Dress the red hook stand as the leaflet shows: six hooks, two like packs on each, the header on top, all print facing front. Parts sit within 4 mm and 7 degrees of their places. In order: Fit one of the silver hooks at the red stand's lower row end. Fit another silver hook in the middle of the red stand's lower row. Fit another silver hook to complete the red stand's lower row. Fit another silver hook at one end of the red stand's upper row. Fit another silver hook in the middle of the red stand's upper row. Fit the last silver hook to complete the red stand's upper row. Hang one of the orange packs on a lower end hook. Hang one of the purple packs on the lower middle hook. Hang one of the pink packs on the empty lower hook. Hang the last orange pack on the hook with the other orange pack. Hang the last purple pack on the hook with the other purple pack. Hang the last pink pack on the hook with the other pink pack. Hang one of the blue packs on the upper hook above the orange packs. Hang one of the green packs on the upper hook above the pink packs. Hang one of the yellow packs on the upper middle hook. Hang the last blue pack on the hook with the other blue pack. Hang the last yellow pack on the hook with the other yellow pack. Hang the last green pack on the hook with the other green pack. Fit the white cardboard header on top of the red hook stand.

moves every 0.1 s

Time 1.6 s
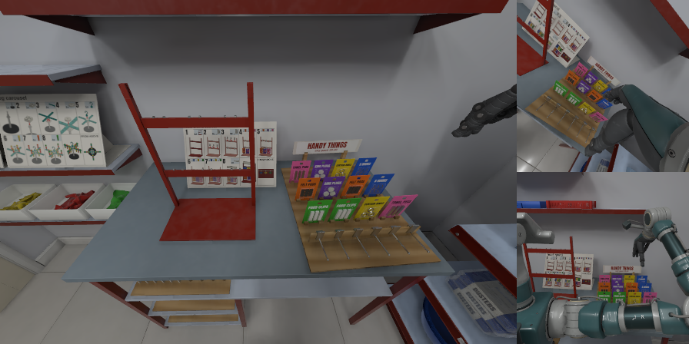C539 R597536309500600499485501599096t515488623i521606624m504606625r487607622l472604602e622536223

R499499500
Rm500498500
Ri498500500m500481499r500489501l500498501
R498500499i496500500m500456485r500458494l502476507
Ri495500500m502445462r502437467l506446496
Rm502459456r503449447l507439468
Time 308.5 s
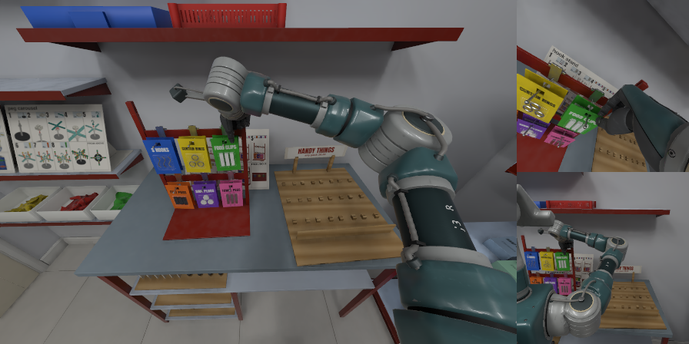C539 R482564371495598518502482598000t515540625i516554626m507544564r490541558l479541553e564538317

R499497499t500498500i500502500
R499495498t500498500i500503500
R499493498
R499490498t500498500m500500502r500500502l500499501e500493498
R499488497m500501504r500498503
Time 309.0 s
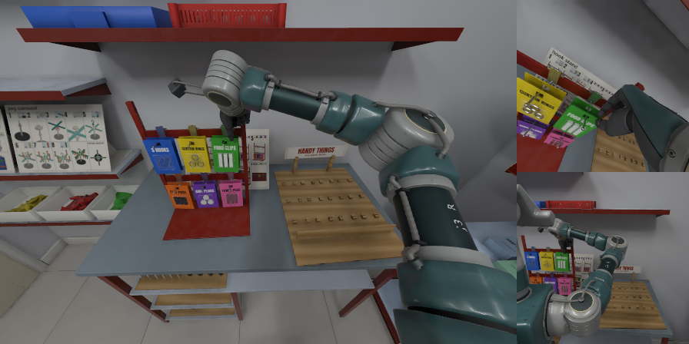C539 R482561371495598518502483598000t515537625i516557626m507544564r490541558l479540553e564536317

R500488490m500500505r500498504l501498503
R502491483r500498503l501499505
R514496478m500498505r500500502
R528502481r500500502
R539511497499499500500m500499504r500500502l500500502
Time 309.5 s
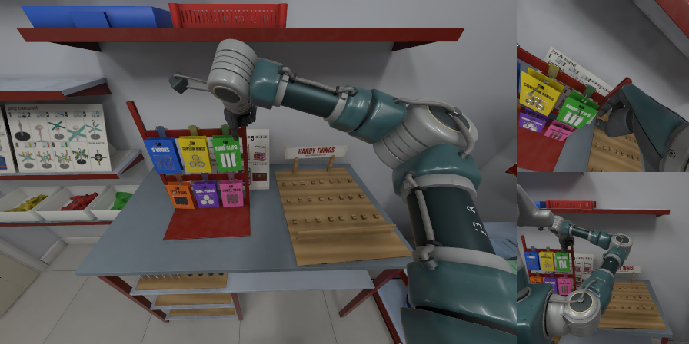C539 R489558364495598518503482598000t515536625i516557626m507543572r490539563l479539558e571535314

R542519515498498499500r500500502e537516489
R541524527497498498500
R539525529498498498500r500501501
R538527530498498499500r500501501
R538527530499498499500
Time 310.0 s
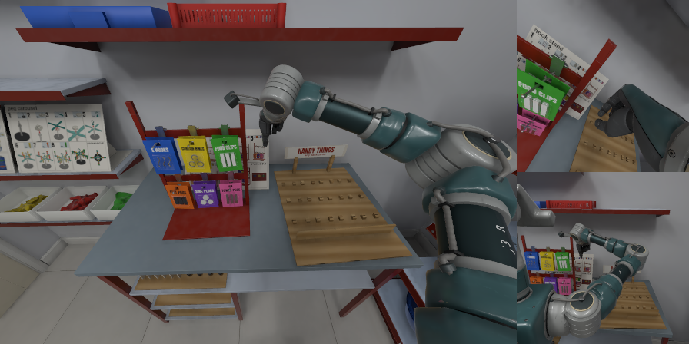C539 R510570376496599514499486599000t515536625i516557626m507543574r490540565l479539559e586544309

R538526531499498499500
R537526531e515513492
R536526531500499499500
R534525529
R527520522
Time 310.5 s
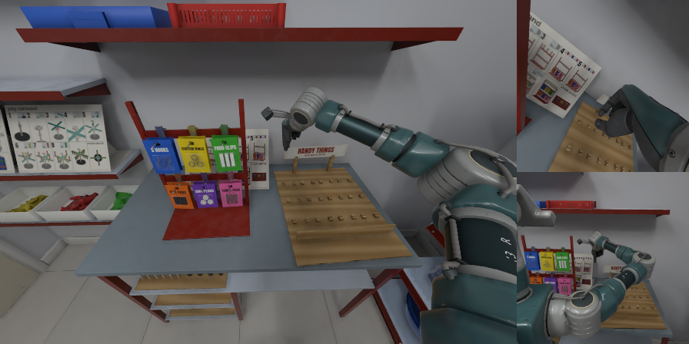C539 R529584393497599512496488599000t515536625i516557626m507543574r490540566l479539559e593552306

R518512514
R508505506
hold
hold
hold
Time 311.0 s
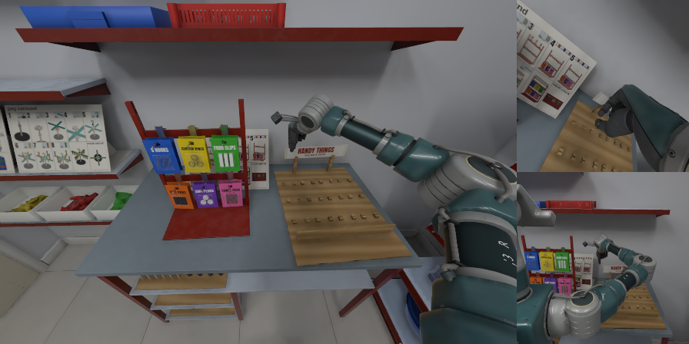C539 R534588397497599512496488599000t515536625i516557626m507543574r490540566l479539559e594554305

hold
hold
Rt500495501i499507501m499500504
Rt500480503i501523503m499502521
Rt500464501i503536501m498523542
Rt500459498i507538498m498553545
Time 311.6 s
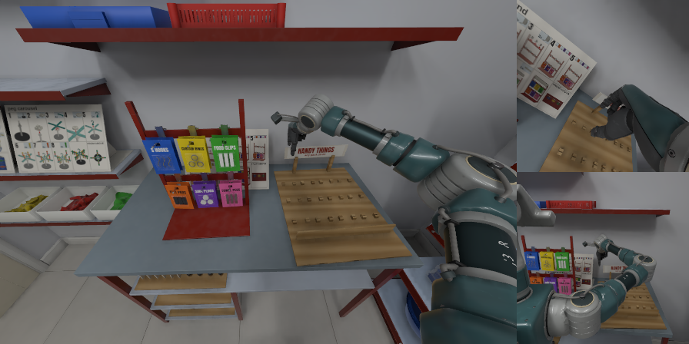C539 R534588397497599512496488599043t515511627i518586629m505553608r490540566l479539559e594554305

Rt500470495i506527495m501554528
Ri505514497m502537510
Rm502519500
hold
hold
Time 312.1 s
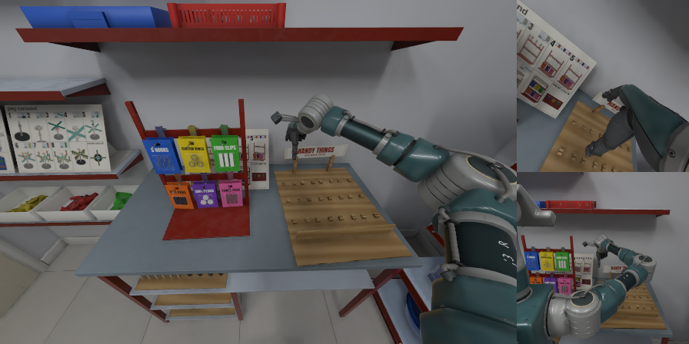C539 R534588397497599512496488599096t515488622i524604625m506606625r490540566l479539559e594554305

B501499500
B507495501
B518488502
B530481503
B537476504
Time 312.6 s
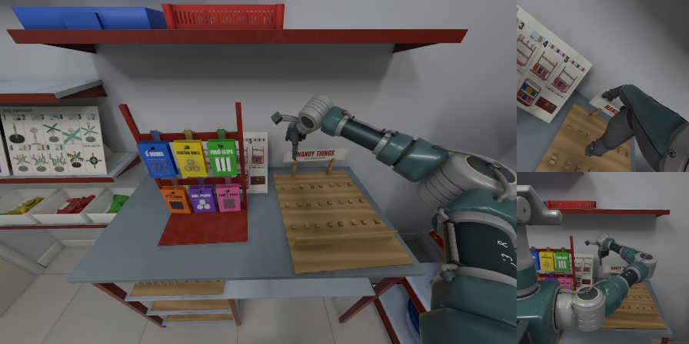C539 R535588398497599512496487599096t515488622i524604625m506606625r490540566l479539559e593554305

B538475504
B533478504
B523485502
hold
R497496494
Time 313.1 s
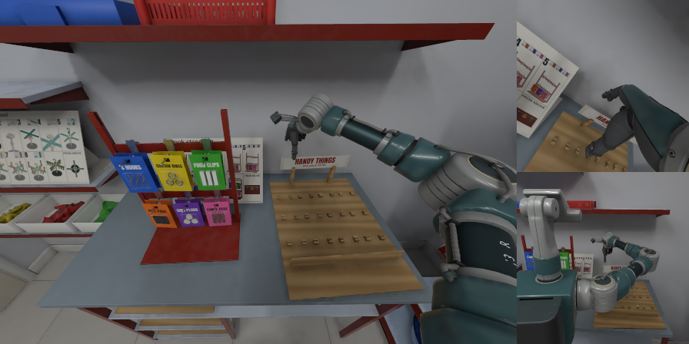C539 R534588396497599512496488599096t515488622i524604625m506606625r490540566l479539559e593554304

hold
hold
hold
hold
hold
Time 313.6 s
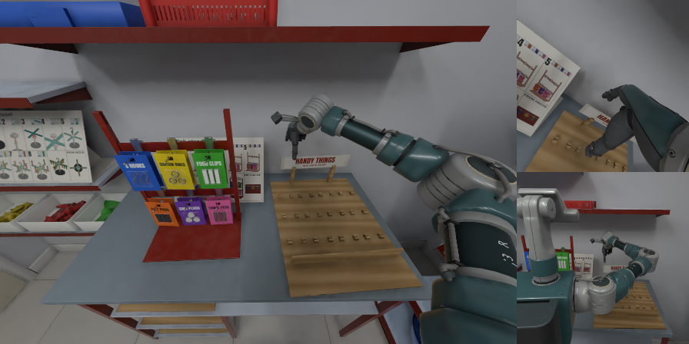C539 R535588397497599512496488599096t515488622i524604625m506606625r490540566l479539559e594554305

hold
hold
hold
hold
hold
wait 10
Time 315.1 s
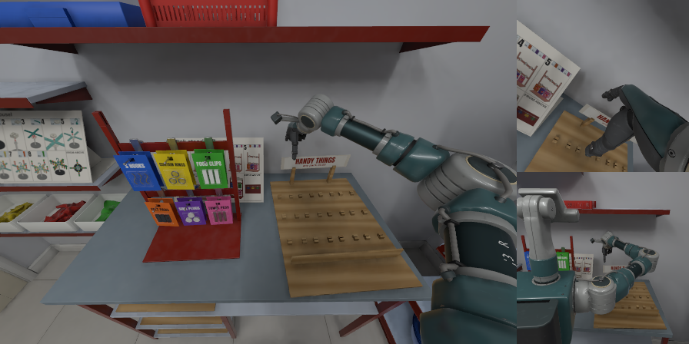C539 R534588397497599512496488599096t515488622i524604625m506606625r490540566l479539559e594554305

R505501503t500511502i500496500m500496500
R513503508t500516502i500491500m500490500
R526507515t500517501i500490500m500488500
R536509521t500513500i500493499m500488500
R542512525499500499500t500512500i500492499m500488500
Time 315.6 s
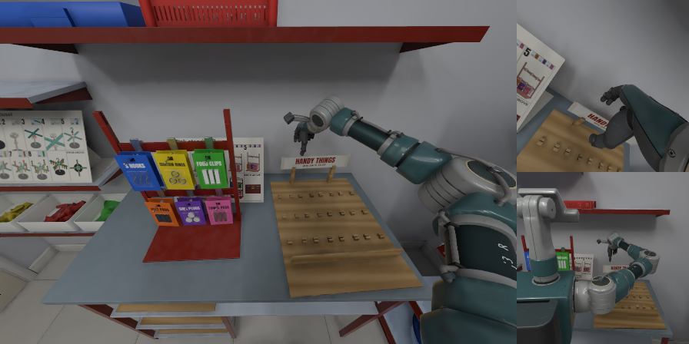C539 R547591405497599512496488599069t515508624i524592626m506592625r490540566l479539559e595556305

R542512527498499498500t500512500i500489500m500488500
R541513527t500512500i500488500m500488500
R540515526499499499500t500510500i500488500m500488500
R536520522t500509500i500488500m500488500e486507510
R529523517500500499500t500508500i500488500m500488500
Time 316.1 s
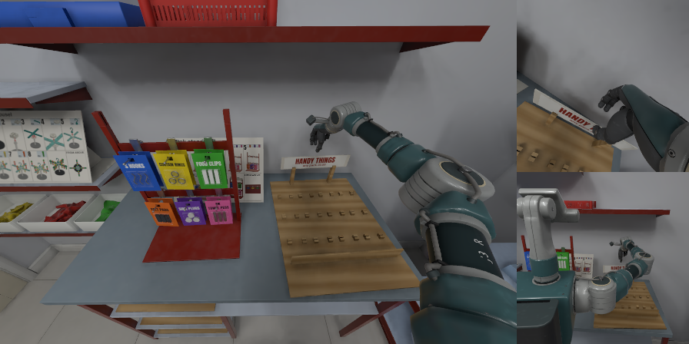C539 R567601419499600508494492599034t515524624i524573626m506573625r490540566l479539559e589559309

R517521509t500509500i500488500m500488500
R505516502t501501500i500498500m500498500
R499509498t501506499i500497499m500497499r500500497l500501498
Rt500502500i500497500m500497500r500500501l500501500
Rt500502500i500497500m500497500r500500501
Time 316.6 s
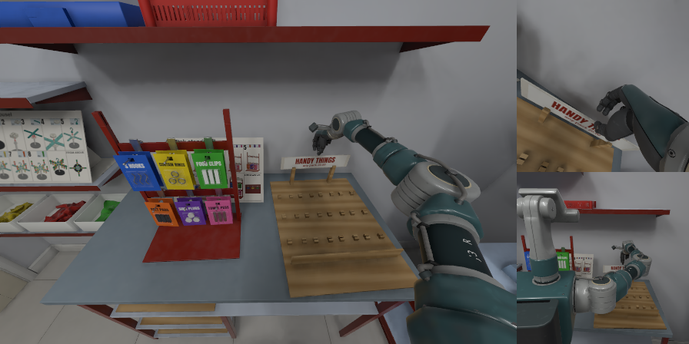C539 R570607421499600508494492599018t515531624i524564625m506564625r490540565l479540559e587562310

Rt500499500i500499500l500500501
Rt500501500i500499500m500499500
Rt500506499i500497499m500497499r500500498l500500499
Rt500501500i500499500m500499500r500500499l501500500
Rt500504499i500497499m500497499r500500498l501500499
Rt500497501i500500501m500501501r500500501l500499501
hold
Rl500500501
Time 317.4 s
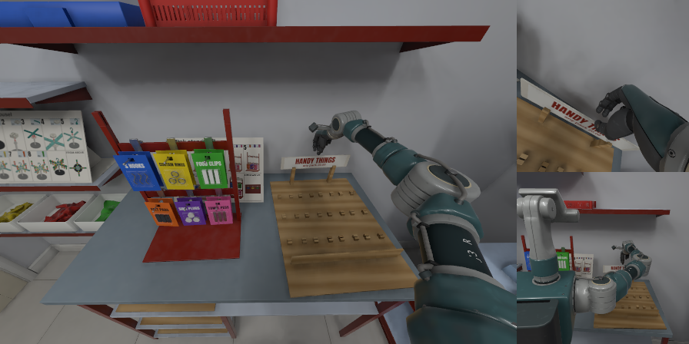C539 R570607421499600508494491599015t515532624i524562626m506562626r490540566l478539560e587562310

hold
hold
R498499497
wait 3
R499503497
R498507497500499500500
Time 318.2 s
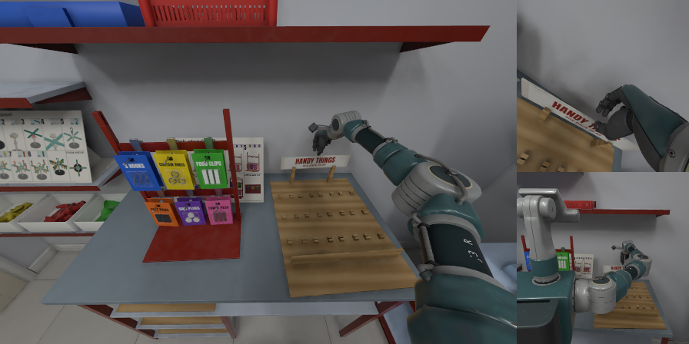C539 R570607420499600508494491599015t515532625i524562626m506562626r490540566l479539560e588563310

R498512496
R498515497500499500500
R498514497
R498510498
R499505498
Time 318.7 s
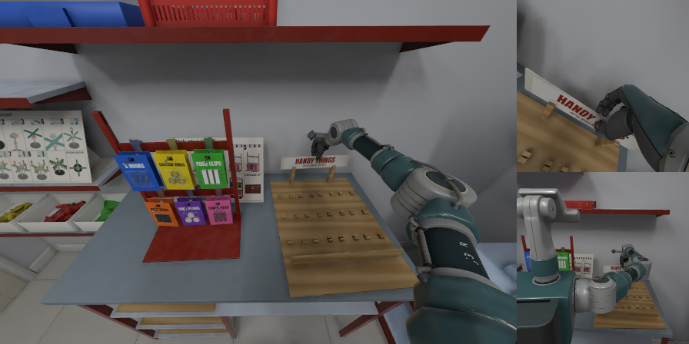C539 R570614420499600508493492599015t515532625i524562626m506562626r490540566l479539560e588566309

hold
hold
hold
Rt500506500i500494500m500494500
hold
Rt500506500i500493500m500494500
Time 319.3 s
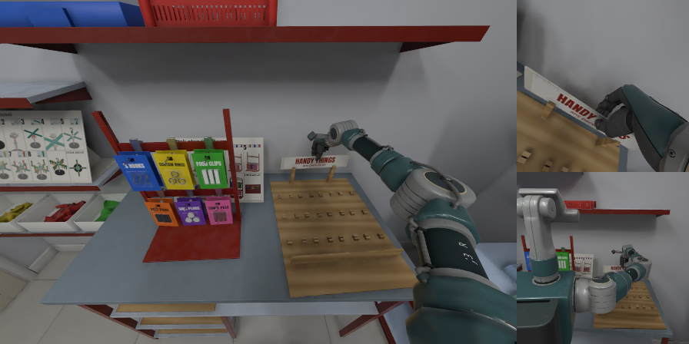C539 R570615420499600508493492599006t515536625i524557626m506557626r490540566l479539560e588566309

Rt500506499i500493499m500494499
Rt500505500m500494500
Rt500502500i500498500m500497500
Rt500505498i499497499m500499499r500500499l500500499
Rt501508497m500499498r500500497l500500497
R498497498t501509497i499495498m500496498
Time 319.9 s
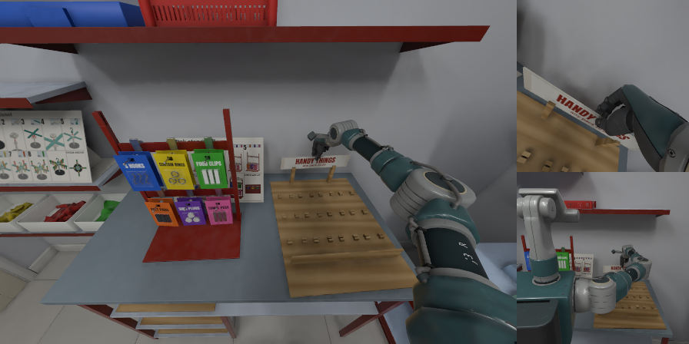C539 R570615420499600508493492599000t515539625i524553626m506554626r490540565l479539559e588566309

R498491498i499494498r500500497
R499486498r500500497l501501498
R499483498l501501498
R499482498r500500497l501501498
R499483497r500501498l500500498
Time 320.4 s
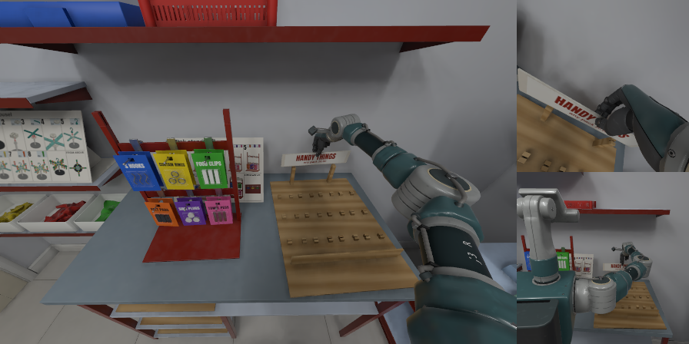C539 R570608420499600508493492599000t515539625i524552626m507553626r490540561l479540555e588564309

R499488498
R499494498
Rr500501499l500501499
hold
hold
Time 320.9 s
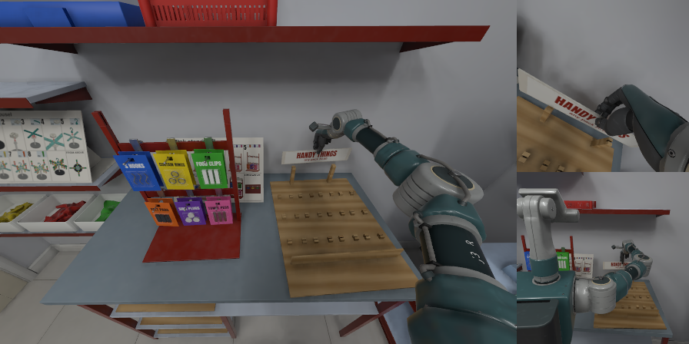C539 R570606420499600508493492599000t515539625i524552626m507553626r490542559l478541553e588563309

R496494491
R493489483e514493492
R489481471
R485474461
R483470456
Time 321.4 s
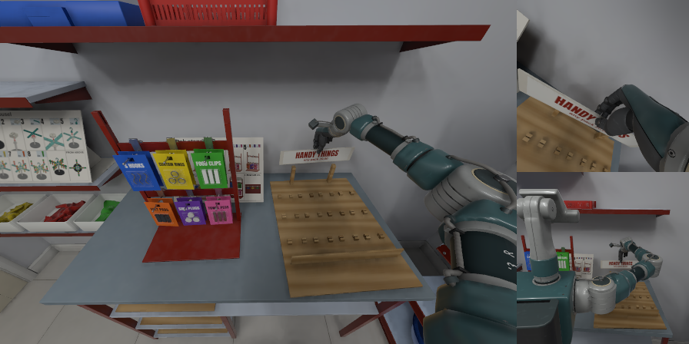C539 R565597407500600509493491599000t515539625i524552626m507553626r490542558l478541553e598559302

R482468455
R482467456
R482467456
R482468456498500500500e513487484
R480468457
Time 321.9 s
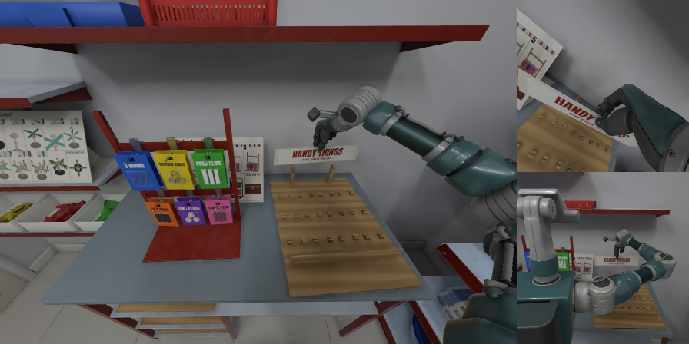C539 R556581385500600509493491599000t515539625i524552626m507553626r490542558l478541553e608554292

R477468458
R474468459499501500500
R473468460
R472467461499501499500
R470466463
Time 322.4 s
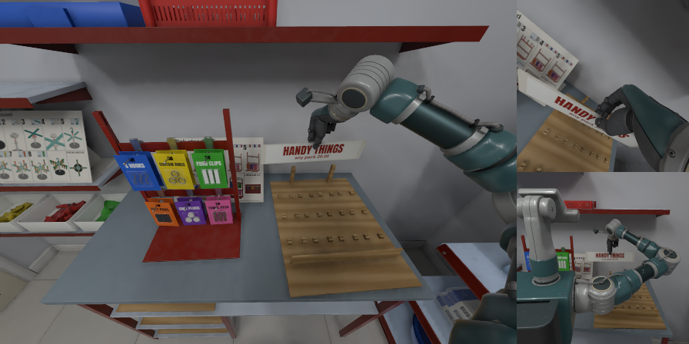C539 R544564365501600509495491600000t515539625i524552626m507553626r490542558l478541553e609548289

R467465465499501500500
R464465468499501500500
R463465472499501499500t502509498i499496499m499495498e479474515
R460465475499501499500e475472516
R458467477500501499500e470472517
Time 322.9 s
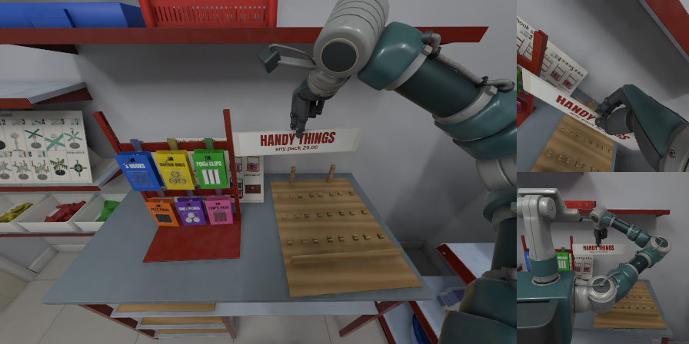C539 R526547350502600508497492600000t516539625i525553626m506553626r490542558l478541553e600536296

R455470480500502500500e465472517
R453471484e463467513
R450474489499501499500e460464509
R449475492500501499500e458462504
R448478495e456465501
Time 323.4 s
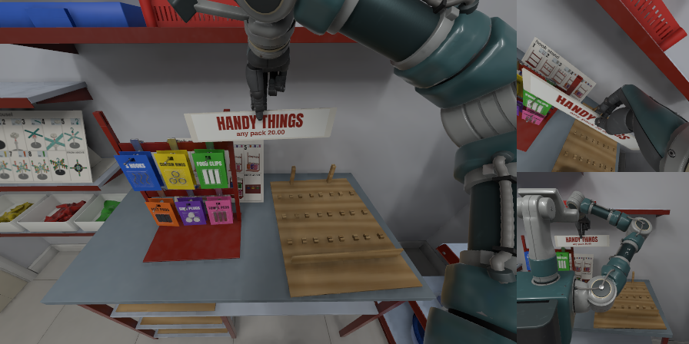C539 R501533344503600508500492600000t516539625i525553626m506553626r490542558l478541553e579518302

R448478497500501500500e453472502
R447480500e450479504
R446482501500501500500
R446483502501501500500
R447482503
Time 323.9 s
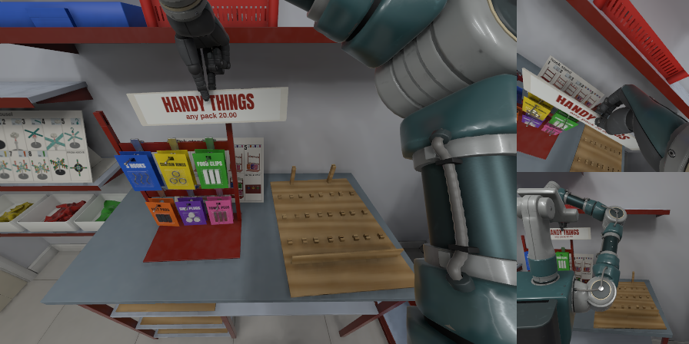C539 R474524345504600507502493600000t516539625i525553626m506553626r490542558l478541553e552507304

R447482505
R448483507
R448485512e439493483
R450487516e435495477
R458492520
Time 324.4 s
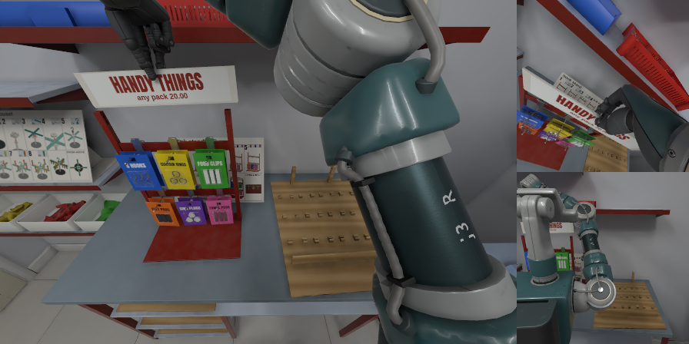C539 R447516352504600507502493600000t516539625i525553626m506553626r490542558l478541553e521503297

R469499524
R485505523
R496507517
R502504508
R503501502
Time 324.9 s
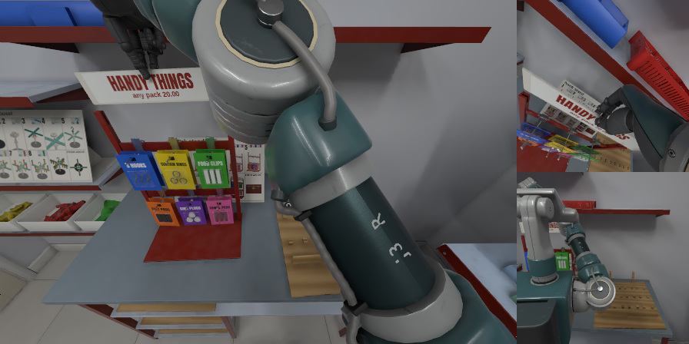C539 R441518360504600507502493600000t516539625i525553626m506553626r490542558l478541553e504509293

hold
hold
hold
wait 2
Rt501509497i498494498
hold
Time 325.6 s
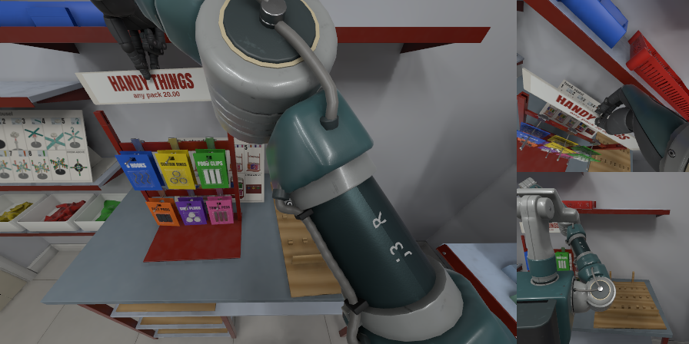C539 R441518361504600508502492600000t516539625i525553626m506553626r490542558l478541553e504509293

hold
hold
hold
R502501498
hold
hold
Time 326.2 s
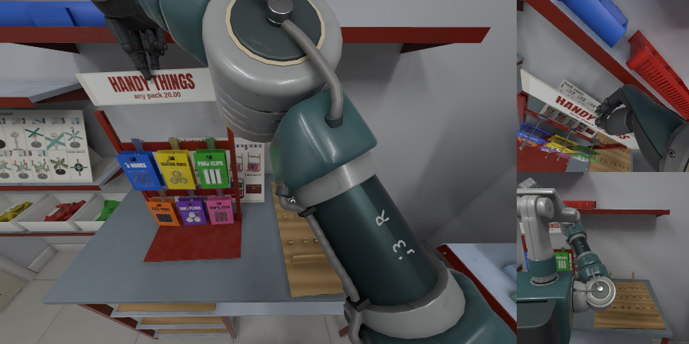C539 R442519361503600508502492600000t515539625i524552626m506553626r490542558l478541553e506509294

hold
hold
R501501499
R502503499500499501500
R503505499500498501500
R503505499500498502500
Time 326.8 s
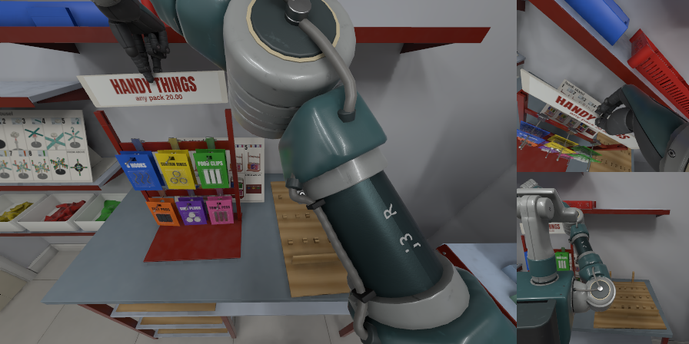C539 R442520361502600507500493600000t515539625i524552626m506553626r490542558l478541553e508508296

R503505499500498502500
R502504499
hold
hold
hold
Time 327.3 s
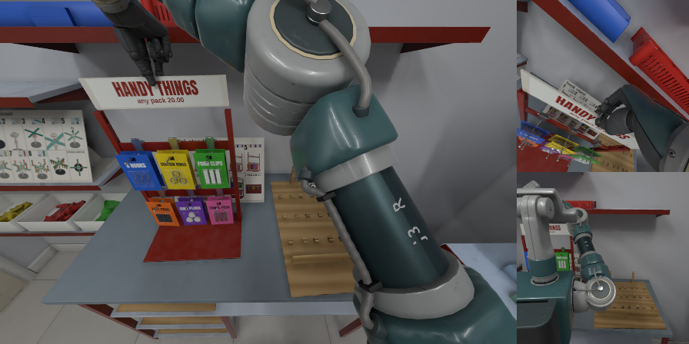C539 R443522361501600507499493600000t515539625i524552626m506553626r490542558l478541553e512509298

hold
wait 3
R500501499500499500500
R499502499499499499500
R499503499
R499503498
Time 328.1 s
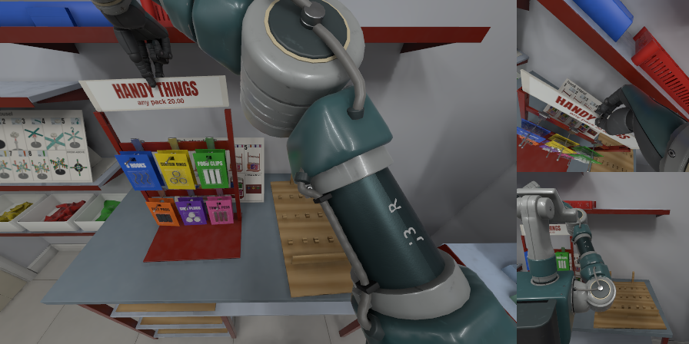C539 R442523361502600506498494600000t515539625i524552626m506553626r490542558l478541553e511509298

R500503498
R500504499
R500504499
R500503498
R500503498500500501500
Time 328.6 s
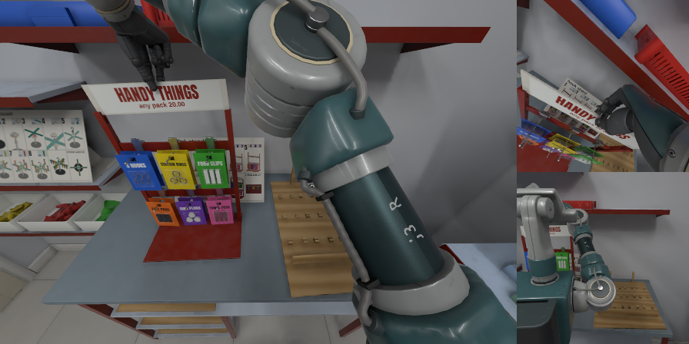C539 R442525361502600506498494600000t515539625i524552626m506553626r490542558l478541553e513510299

R501504498
R501503498500500501500
hold
hold
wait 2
R500499499500500501500
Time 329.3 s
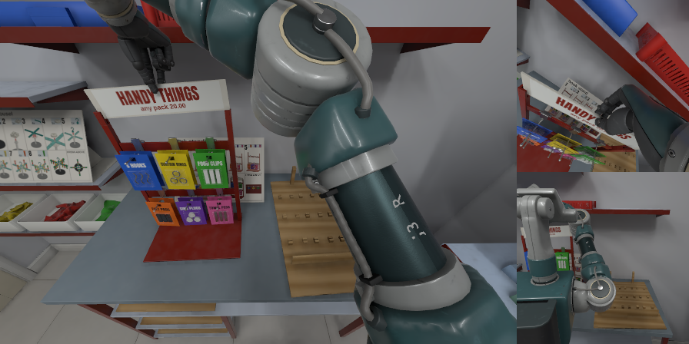C539 R442526361500600506498494600000t515539625i524552626m506553626r490542558l478541553e514510300

R500498499
R500497498500500502500
R499496497500500502500
R499497498501500502500
R499499498
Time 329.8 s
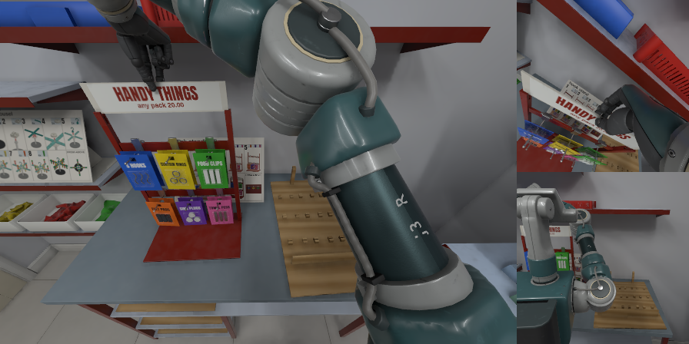C539 R442524361497600507498493600000t515539625i524552626m506553626r490542558l478541553e515510300

R500501498
R499502498
R499502498
R499502497500501500500
R499502497
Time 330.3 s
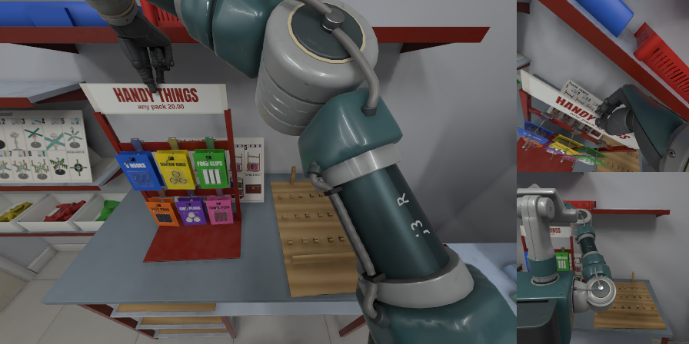C539 R442525361497600507499493600000t515539625i524552626m506553626r490542558l478541553e515510301

R499503498
R499503499e500499499
R498503499500499500500
R498502499
hold
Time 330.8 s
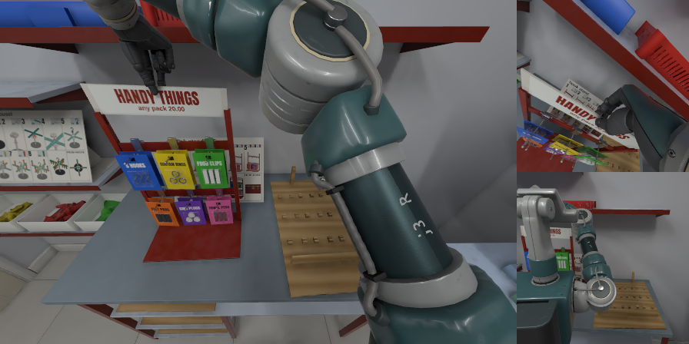C539 R442527361497600507498493600000t515538625i524552626m506553626r490542558l478541553e516509301

hold
hold
hold
R497500497500500499500
R496502497500500497500
R496503497500500496500
